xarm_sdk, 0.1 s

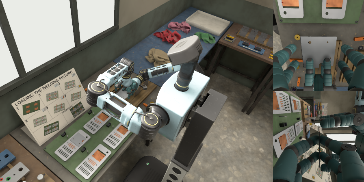R 402 -71 164, 0 100 0, 0 0 100, 0, tips 19 -4 130, 19 7 130, -19 7 130, -19 -4 130. L 402 -51 180, 2 -2 -100, 100 1 2, 84, tips 19 50 131, 19 -50 131, -19 -49 131, -19 49 131. Base. Camera -126 741 1139, 35 -62 -70, -81 -57 10
right.set_servo_cartesian([402.1, -70.6, 163.6, 90.1, 0.1, -179.9])
right.set_gripper_position(0)
right.move_thumb(18.8, -4.3, 130.1)
right.move_index(18.6, 7.1, 130.4)
right.move_middle(-18.6, 7.2, 130.0)
right.move_ring(-18.6, -4.3, 130.2)
left.set_servo_cartesian([401.8, -50.8, 180.5, 179.1, 0.9, 90.4])
left.set_gripper_position(637)
left.move_thumb(18.6, 50.1, 131.1)
left.move_index(18.6, -49.9, 131.3)
left.move_middle(-18.6, -49.3, 131.4)
left.move_ring(-18.6, 49.1, 131.2)
base.move(0.0, 0.0, 0.0)

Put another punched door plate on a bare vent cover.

right.set_servo_cartesian([401.6, -70.8, 163.6, 90.1, 0.0, -179.9])
right.move_thumb(18.8, 9.2, 122.3)
right.move_index(18.6, -15.5, 117.5)
right.move_middle(-18.6, -13.6, 118.0)
right.move_ring(-18.6, 16.3, 117.5)
left.set_servo_cartesian([401.7, -50.7, 168.7, 178.8, 1.2, 90.3])
left.move_thumb(18.6, 49.7, 131.1)
left.move_index(18.6, -49.6, 131.3)
left.move_middle(-18.6, -49.2, 131.3)
left.move_ring(-18.6, 48.8, 131.1)
base.move(-0.1, 0.0, 0.0)
